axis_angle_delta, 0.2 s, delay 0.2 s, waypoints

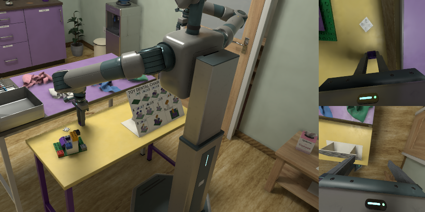R 444 -421 466, 0 0 -100, 0 -100 0, 128. L 582 314 13, 0 0 -100, 100 -4 0, 31. Base. Camera -763 1055 1134, 57 -62 -54, -69 -72 9

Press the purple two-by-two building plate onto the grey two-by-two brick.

right position: 0.0 0.0 0.0; rotation: -0.77 -0.64 -0.05 0.1
left position: -0.4 -0.1 1.2; rotation: 0.64 -0.35 -0.69 0.5; gripper: 0.0
base: 0.0 0.0 0.0
